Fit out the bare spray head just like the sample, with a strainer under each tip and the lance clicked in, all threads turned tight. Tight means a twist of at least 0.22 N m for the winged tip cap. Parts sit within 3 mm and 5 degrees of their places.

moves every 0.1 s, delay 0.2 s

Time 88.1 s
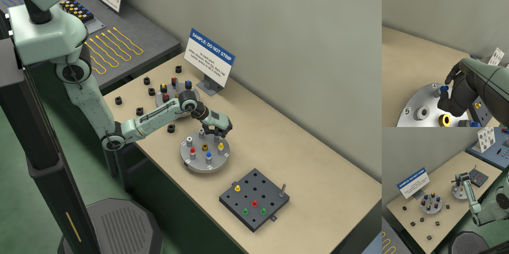C548 R533834535502600500600498499010t522536628i524576630m508553581r487550572e424809513

R507491459m500499505
R510495452m500500503
R512498450
R515501450
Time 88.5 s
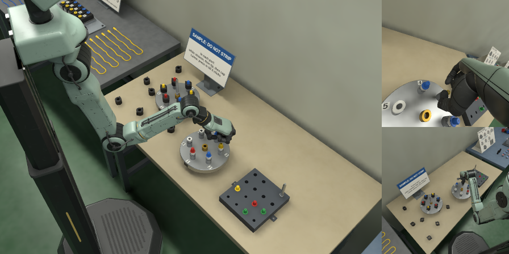C548 R536829520502600500600498499009t523536629i524577631m508552589r487549579e426808511

R517503451
R519505452
R521506453
R523507454
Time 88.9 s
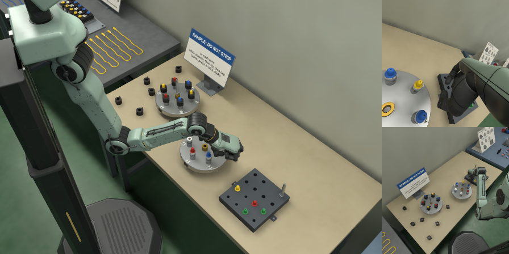C548 R542829497502600500600498499009t523536629i524577631m508553589r487549579e432807506

R526509456
R528511458
R529513460
R529516462
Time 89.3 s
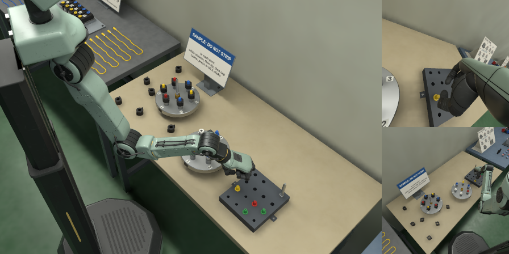C548 R552833477501600501600499499009t523536629i524577631m508553589r487549579e442803499

R529520466
R524522473
R515523483
R508520492
